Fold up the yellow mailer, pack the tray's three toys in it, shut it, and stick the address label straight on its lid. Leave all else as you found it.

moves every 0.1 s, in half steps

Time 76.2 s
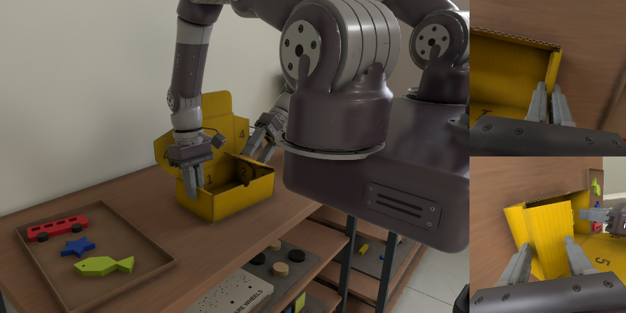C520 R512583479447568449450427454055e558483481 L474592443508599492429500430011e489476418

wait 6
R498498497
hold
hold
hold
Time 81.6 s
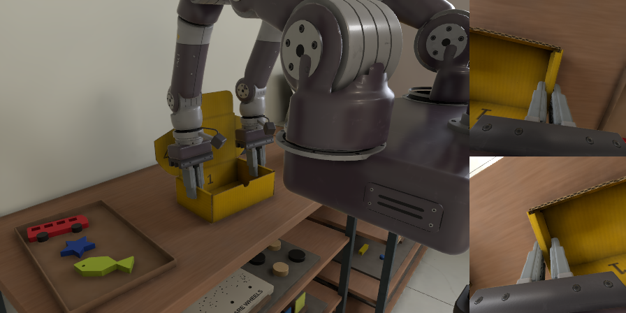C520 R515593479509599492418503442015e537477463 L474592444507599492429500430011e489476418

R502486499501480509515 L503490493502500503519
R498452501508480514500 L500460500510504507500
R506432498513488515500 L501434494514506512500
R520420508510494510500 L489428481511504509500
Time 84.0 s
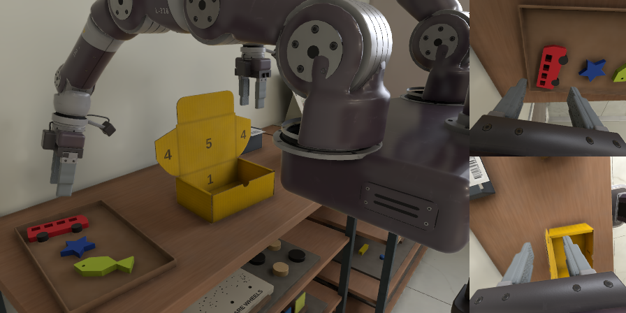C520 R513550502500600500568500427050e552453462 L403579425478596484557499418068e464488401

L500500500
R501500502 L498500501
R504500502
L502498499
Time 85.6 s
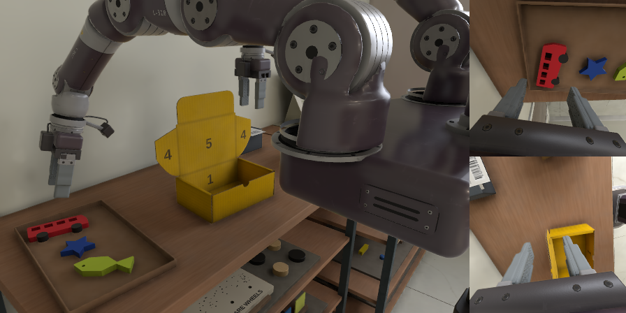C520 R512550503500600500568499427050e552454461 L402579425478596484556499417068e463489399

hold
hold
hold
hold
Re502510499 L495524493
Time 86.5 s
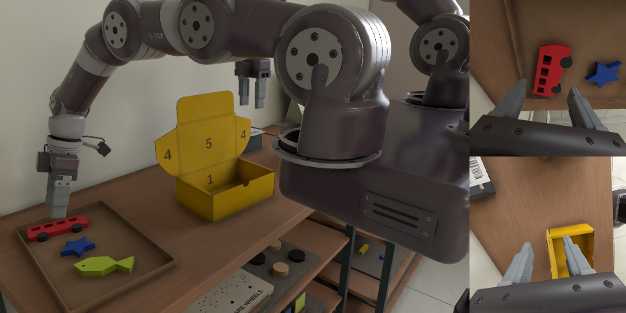C520 R512550503500600500568499427050e552455461 L399591422477596484555499417068e461500398

L498560494
L500540497
L502518499
hold
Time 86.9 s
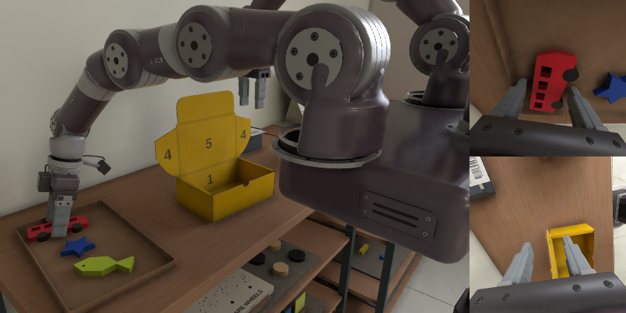C520 R512550503500600500568499427050e552455461 L398601421477596484555499417068e461509398

hold
L503498498
L503498498502502499469
hold
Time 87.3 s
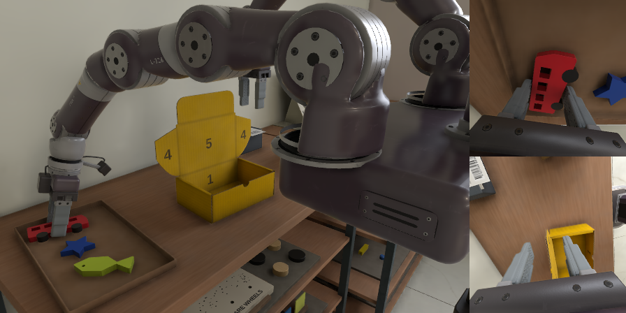C520 R512550503500600500568499427050e552455461 L398601421477596485555500416047e461509398

L502496499500500500500
hold
hold
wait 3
L506496498
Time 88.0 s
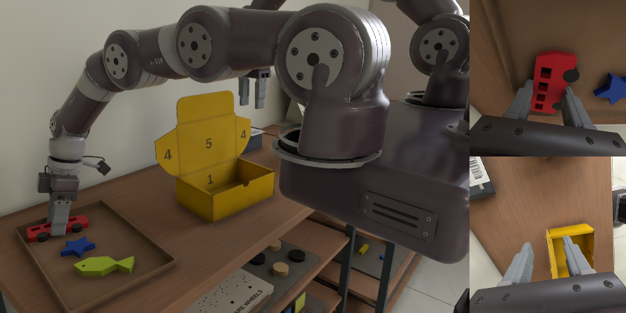C520 R512550503500600500568499427050e552455461 L398601421477596485555500416047e461509398

L506494498
hold
L503498498
hold
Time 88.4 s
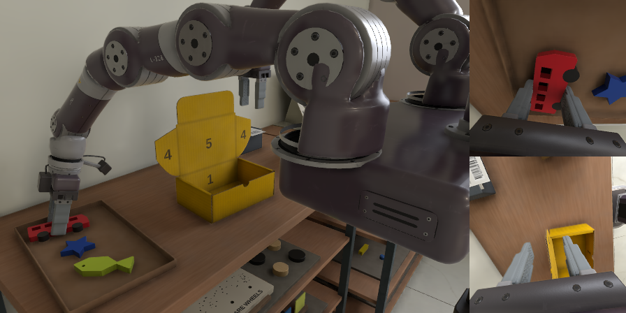C520 R512550503500600500568499427050e552455461 L399601421477596485555500416047e461508398

L503492498
L506458498
L514420500
L546416502502500499500
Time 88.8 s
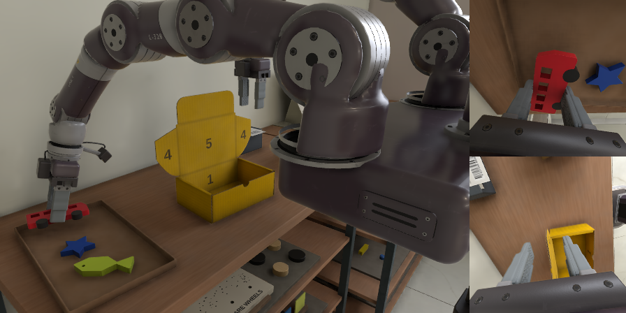C520 R512550503501600500568499427050e552455461 L401590421477596485555501416047e461499398

L580440502502500496500
L602462501503500493500
L608474504503500493500
L610480503503500493500
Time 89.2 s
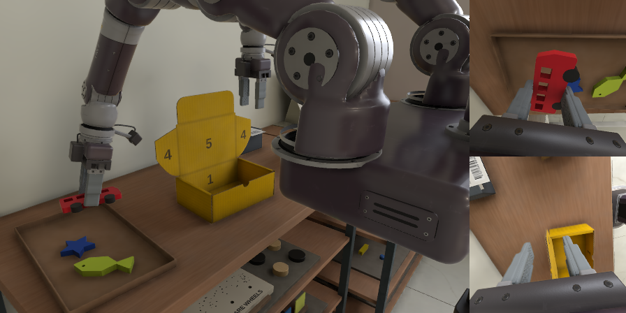C520 R512550503501600500568499427050e552455461 L421583422479597488554501416047e469479400

L610480503503500490500
L610480503503500490500
L610480505503500493500
L608484514503500493500
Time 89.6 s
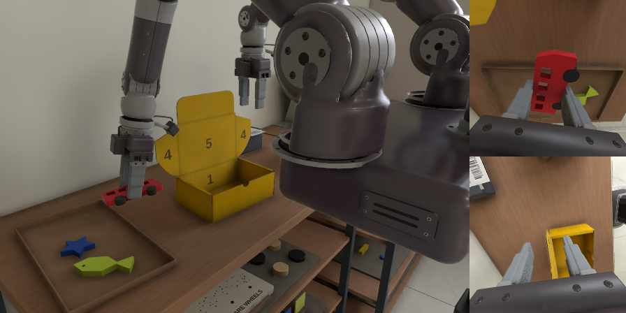C520 R512550503501600500568499427050e552455461 L444580424483598490554501416047e480467401

L605486526504500492500
L596492545504500492500
L587496560504500492500
L582498570
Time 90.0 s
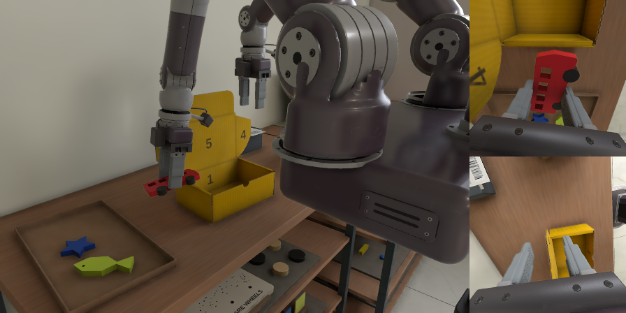C520 R512550503500600500568499427050e552455461 L463578435488599493554500416047e490464407

L581498575502500496500
L581498575
L581498575
L581500572
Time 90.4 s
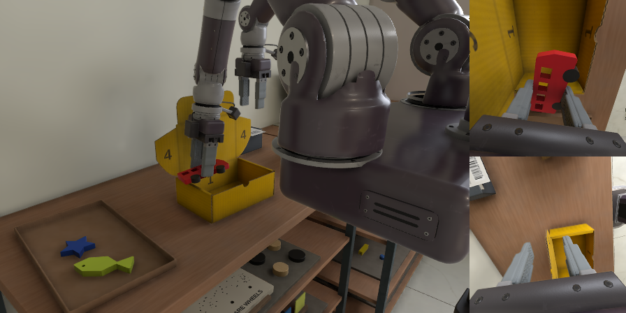C520 R513550503500600500568499427050e552455461 L480578451489599493554500416047e501466415

L578504572
L562532556
L541568537
L520592518
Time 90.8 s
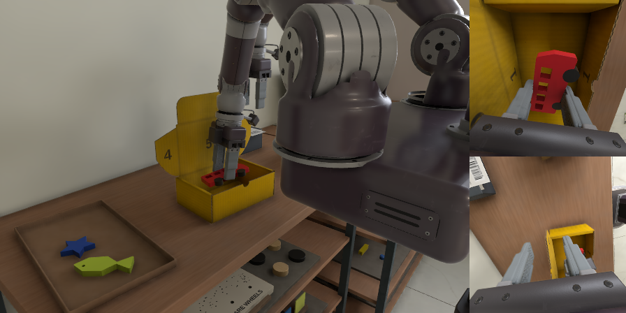C520 R513550503500600500568499427050e552455461 L491588462489599493554500416047e509476423

L508598504
L503576498
L500544497503500500513
L502516499
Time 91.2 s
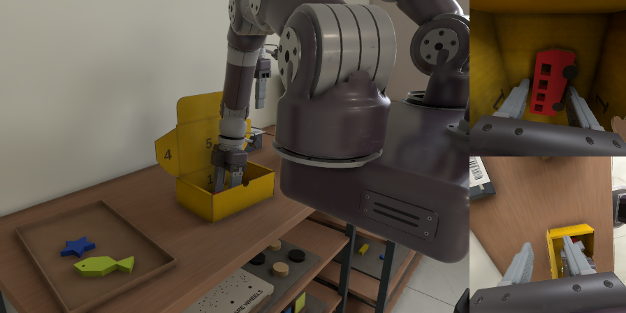C520 R513550503500600500568499427050e552455461 L491601463489599493554500416060e509489427

L500506497
L499500498500500500500
hold
L500500497
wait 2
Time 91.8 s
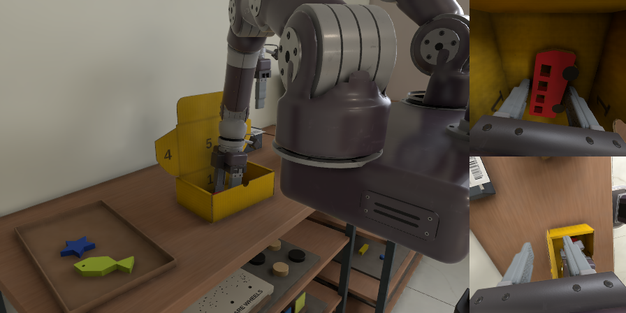C520 R513550503500600500568499427050e552455461 L491602463489599493554500416060e508490427

L500452497
L499406498
L498386497
L491394487
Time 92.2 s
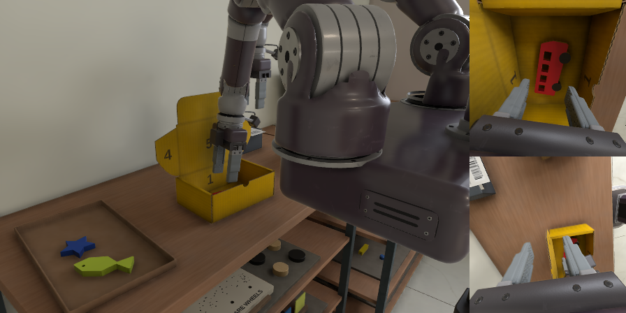C520 R513550503500600499568499427050e552455461 L491584462489599494554501416060e509477423

L464424464499504498500
L439460438499510496500
L424486421499514496500
L420494419502516496500
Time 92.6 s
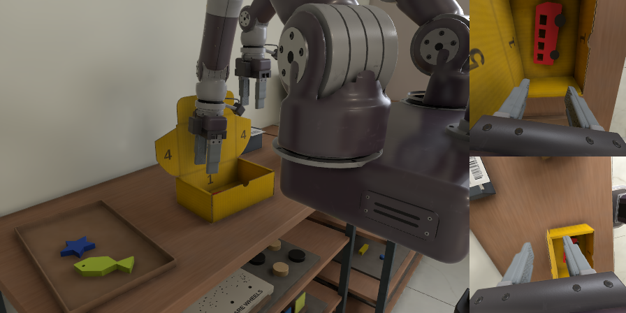C520 R512550503500600499568499427050e552455461 L478577449491599495547500412060e502466415

L421498416502516496500
L422498418500516497503
Re498504501 L422500418499516496500e438488461
L422500418499514496500
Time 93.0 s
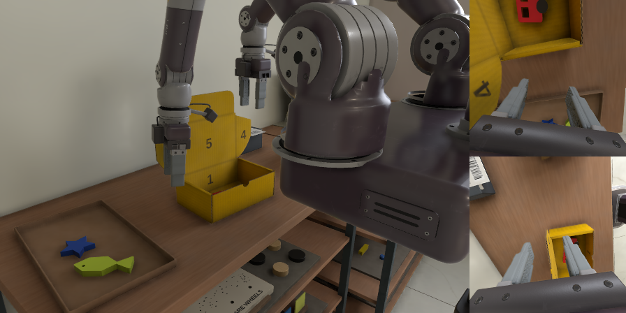C520 R513550503500600499568499427050e552455461 L461577432494600497536500407063e490462405

L425504416500514497500
L428508413500516497500
L437516408500516497500
L441520404500516497500
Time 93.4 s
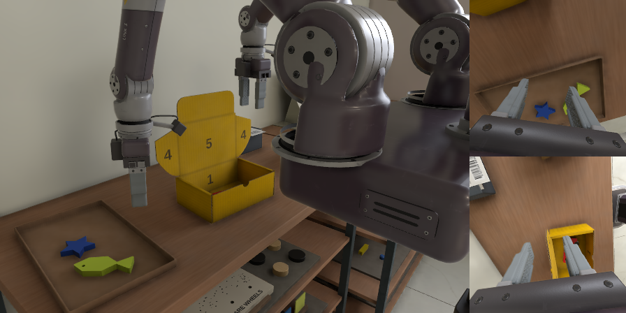C520 R512550503500600500568499427050e552455461 L448579416497600499527500404063e477462394

L446522403500516497500
L446524403500516497500
L445524406500516497500
L449522411500514497500
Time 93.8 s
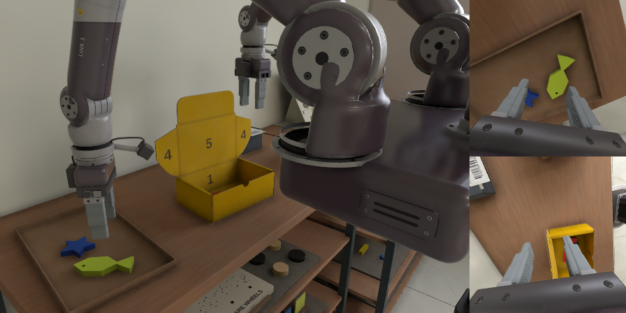C520 R512550503500600500568499427050e552455461 L436585393500600500514500401063e467466382

L469514443
L489504478498504501500
hold
hold
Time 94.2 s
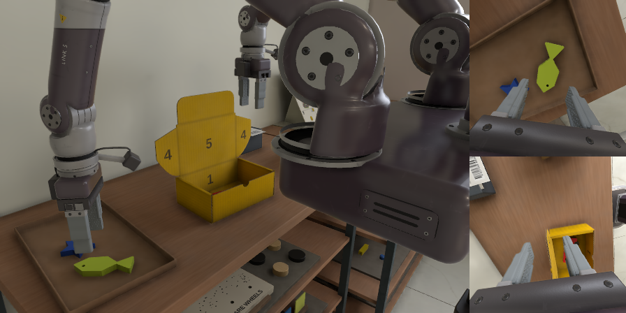C520 R512550503500600500568499427050e552455461 L433586388500600500511500401063e463468377

hold
hold
hold
L500498500
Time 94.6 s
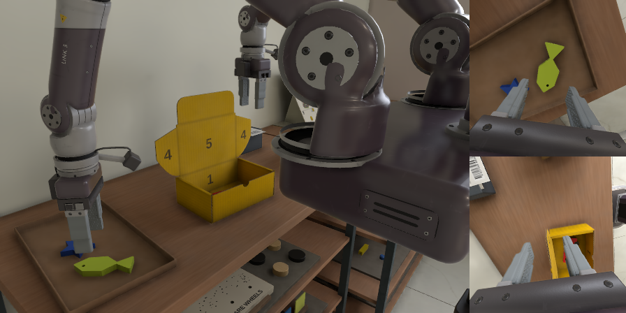C520 R512550503500600500568499427050e552455461 L433586388500600500511500401063e463468377

hold
hold
hold
L510526500
L518554502
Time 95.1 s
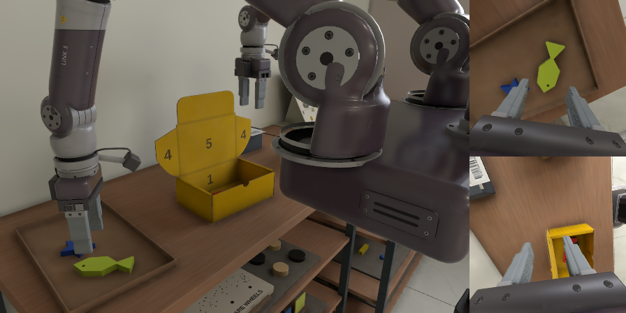C520 R512550503500600500568499427050e552455461 L433589388500600500511500401063e463470378

L518566502
L513562501
L506540498
L503516498
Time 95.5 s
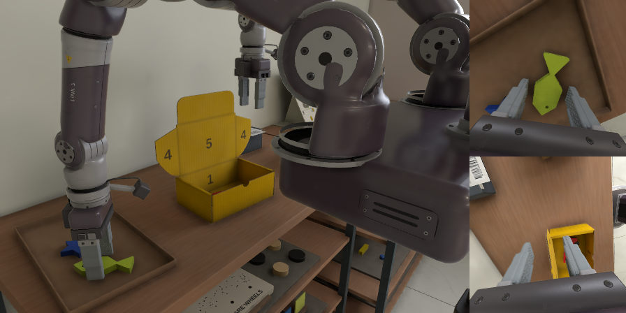C520 R512550503500600500568499427050e552455461 L435601389500600499511499401063e460480380

L502504499
hold
hold
L503498500502500499468
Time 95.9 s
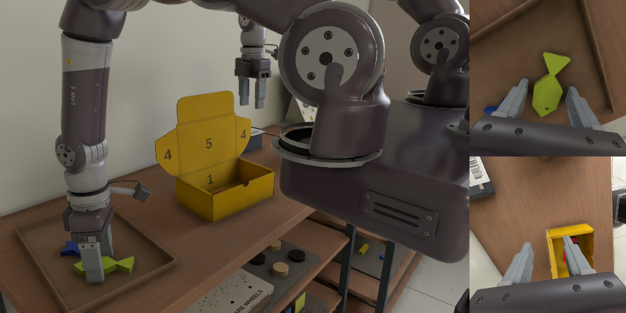C520 R512550503500600500568499427050e552455461 L435602389500600500511500401063e459480380

hold
hold
hold
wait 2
L504454502
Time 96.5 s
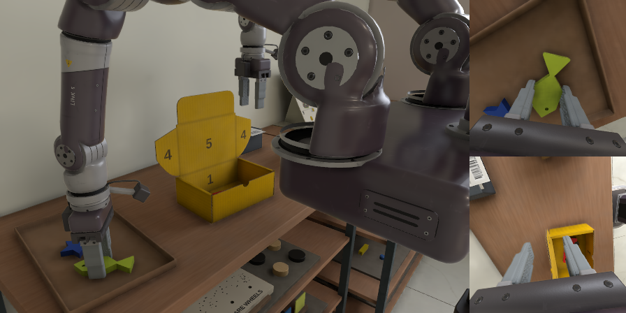C520 R512550503500600500568499427050e552455461 L435602389501600500511500401043e459480379

L507416510501498502500
L518416536498494501500
L533438563497490500500
L542456583500488500500
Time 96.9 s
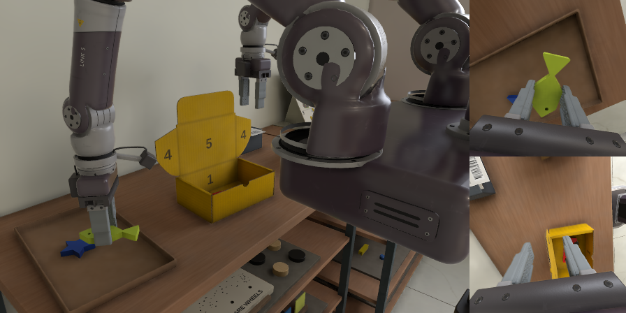C520 R513550503500600500568499427050e552455461 L439587396500600500515500401043e467467383

L546468588502486499500
L547474590502486499500
L548474591500486500500
L551478589500486500500
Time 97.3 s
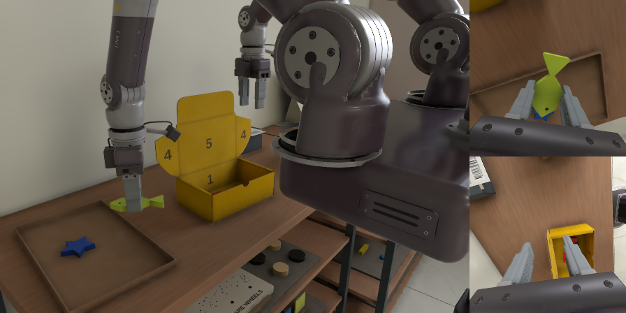C520 R512550503501600500568499427050e552455461 L448581415500600499525499403043e476464394

L556482585503486500500
L565488581503486500500
L572492577502488499500
L576496571502490499500
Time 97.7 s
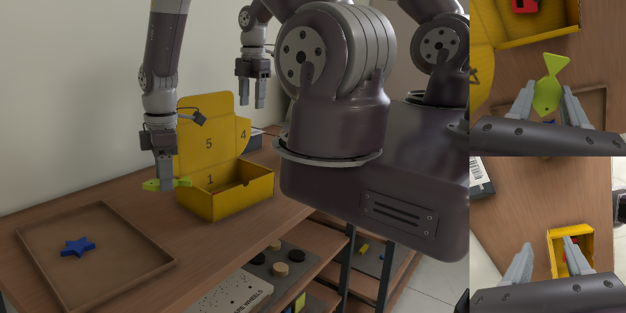C520 R512550503500600500568499427050e552455461 L459579431499600499534500406043e486463404

L577498573502490499500
L578498572
L577498570
L576498571
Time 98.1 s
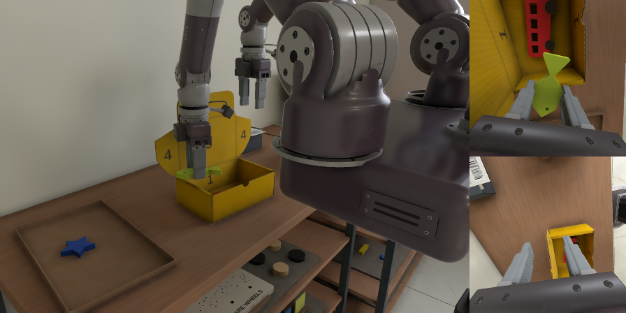C520 R513550503500600500568499427050e552455461 L477579448499600499539500408043e496465412

L574504570
L565526560
L550554546
L527580525
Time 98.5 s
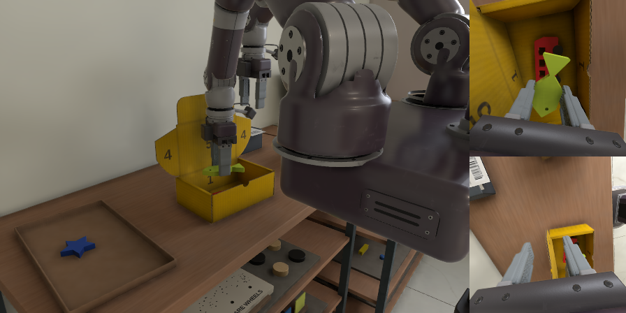C520 R513550503500600500568499427050e552455461 L490584461500600499539499408043e504473421

L510592507
L502570499503500500500
L499540496501500502513
L500514497
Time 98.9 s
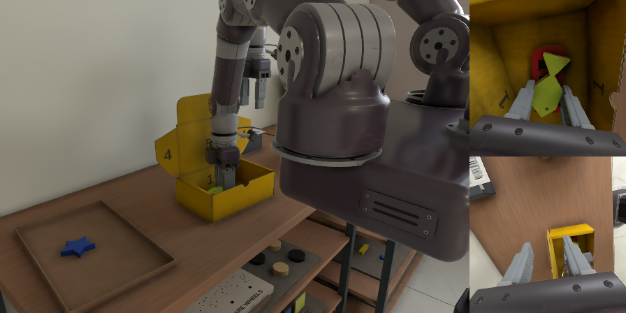C520 R512550503500600500568499427050e552455461 L491599463500600499539500408056e504485425

hold
hold
hold
hold
hold
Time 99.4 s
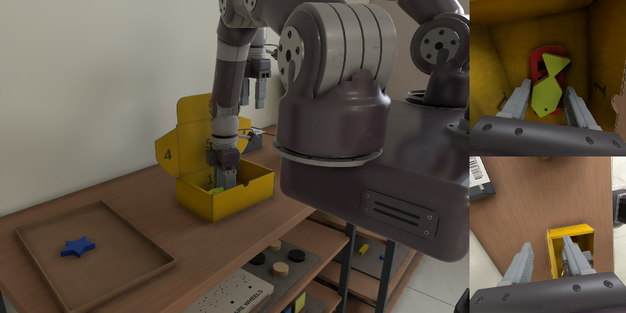C520 R513550503500600500568499427050e552455461 L491600463499600500538500408056e504486425

L499454498
L499408498
L494392492
L483402480
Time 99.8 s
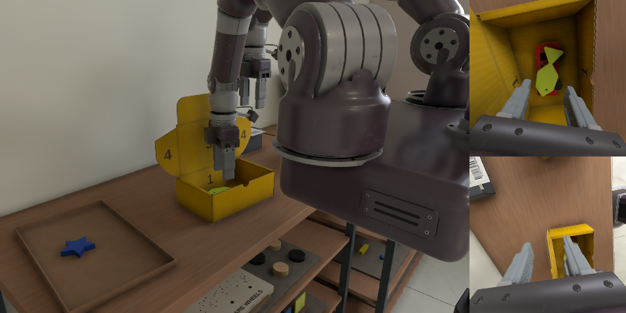C520 R513550503500600499568499427050e552455461 L490582462499600500538501408056e505474421

L459436456499506498500
L435472433499512498504
L423494423500516500500
L421498421500518500506
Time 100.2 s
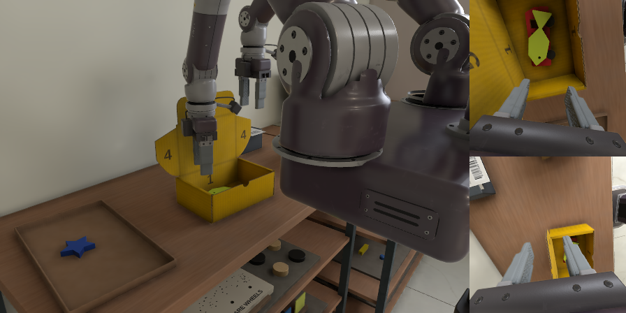C520 R512550503500600499568499427050e552455461 L477577448500600501530501405063e498464412

L424498421498518501500
L426498420498518501503
L425500419500520500500
L423500423500520500504
